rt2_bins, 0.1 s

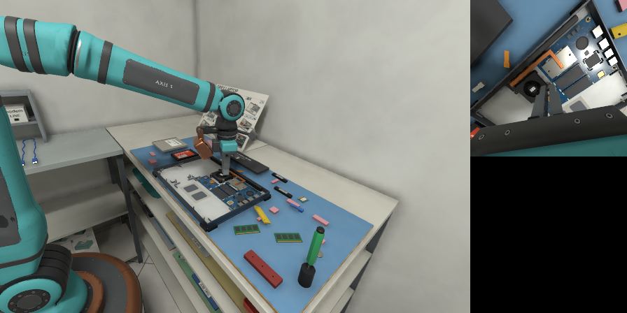R 627 -28 69, 0 -1 -100, -26 -96 1, 5. Camera 328 -593 431, 46 78 -43, 87 -49 5

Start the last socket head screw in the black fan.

0 131 142 127 128 128 132 255
